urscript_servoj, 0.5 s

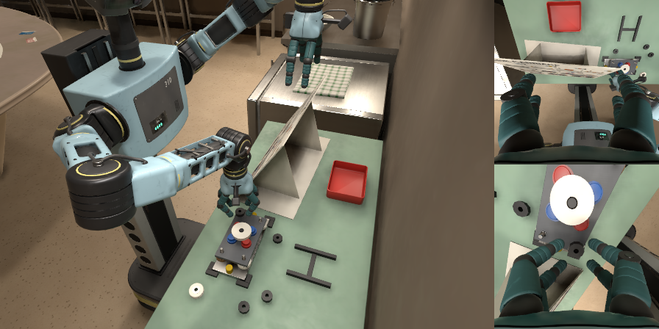R joints 109 40 -114 121 96 -72 -126, 385 -114 77, 0 0 -100, -92 -39 -1, 33, tips 19 -25 131, 19 24 131, -19 24 131, -19 -23 131. L joints 126 14 -91 57 -63 115 -41, 491 88 402, 0 0 -100, 0 -100 0, 112, tips 19 66 131, 19 -66 131, -19 -66 131, -19 66 131. Torso joints 655. Base. Camera 637 -611 729, -30 68 -67, 93 37 -5
servoj([1.9049, 0.6952, -1.9970, 2.1115, 1.6842, -1.2600, -2.1970]) # right
rq_move(181) # right
set_thumb([0.019, -0.025, 0.131]) # right
set_index([0.019, 0.024, 0.131]) # right
set_middle([-0.019, 0.024, 0.131]) # right
set_ring([-0.019, -0.023, 0.131]) # right
servoj([2.2039, 0.2433, -1.5891, 0.9922, -1.1020, 2.0054, -0.7225]) # left
rq_move(0) # left
set_thumb([0.019, 0.066, 0.131]) # left
set_index([0.019, -0.066, 0.131]) # left
set_middle([-0.019, -0.066, 0.131]) # left
set_ring([-0.019, 0.066, 0.131]) # left
set_torso([0.655])
set_base([0.000, 0.000, 0.0000])

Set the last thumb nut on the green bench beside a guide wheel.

servoj([1.9412, 0.7013, -2.0178, 2.1145, 1.6819, -1.1883, -1.2136]) # right
rq_move(179) # right
set_index([0.019, 0.025, 0.131]) # right
set_ring([-0.019, -0.025, 0.131]) # right
servoj([2.2043, 0.2423, -1.5890, 0.9902, -1.1020, 2.0061, -0.7233]) # left
set_base([0.000, 0.000, -0.0001])
